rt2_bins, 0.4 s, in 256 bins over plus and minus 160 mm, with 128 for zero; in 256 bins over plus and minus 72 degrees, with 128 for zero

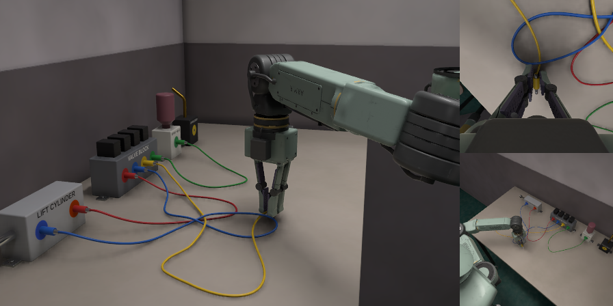R 565 88 32, 0 1 -100, 95 -32 0, 11. Base. Camera 408 936 380, 26 -93 -28, -96 -27 0

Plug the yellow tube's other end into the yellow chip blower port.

0 145 80 166 128 128 153 255 128 128 128
